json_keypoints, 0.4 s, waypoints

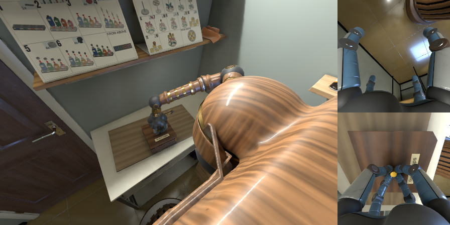R 497 -387 106, 0 -1 -100, -43 90 -1, 16, tips 0 -18 180, 18 0 178, 0 18 180, -19 0 179. L 89 612 264, 0 0 -100, 0 -100 0, 195, tips 0 110 179, 110 0 179, 0 -110 179, -110 0 179. Base. Head -47 47. Camera 90 -59 855, 46 -50 -73, -73 -68 0
{"right": {"points": [497.4, -385.8, 225.6, 505.3, -403.4, 105.7, 489.7, -370.8, 105.4], "thumb": [0.0, -18.0, 180.1], "index": [17.8, -0.1, 178.5], "middle": [0.2, 17.7, 180.0], "ring": [-18.5, 0.3, 179.3]}, "left": {"points": [89.4, 612.6, 384.4, 89.1, 504.8, 264.5, 89.1, 720.2, 264.3], "thumb": [0.0, 109.8, 178.8], "index": [109.8, 0.0, 178.8], "middle": [0.0, -109.9, 178.8], "ring": [-109.9, 0.0, 178.8]}, "base": [0.0, 0.0, 0.000], "head": [-0.819, 0.821]}

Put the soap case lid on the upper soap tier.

{"right": {"points": [497.3, -385.8, 218.6, 502.1, -396.8, 98.7, 492.7, -377.3, 98.5], "thumb": [0.0, -5.7, 173.6], "index": [4.6, -0.9, 171.2], "middle": [-0.7, 0.0, 170.5], "ring": [-2.7, -0.5, 170.8]}, "left": {"points": [89.1, 612.6, 384.4, 88.7, 504.8, 264.5, 88.7, 720.2, 264.3]}, "head": [-0.818, 0.821]}
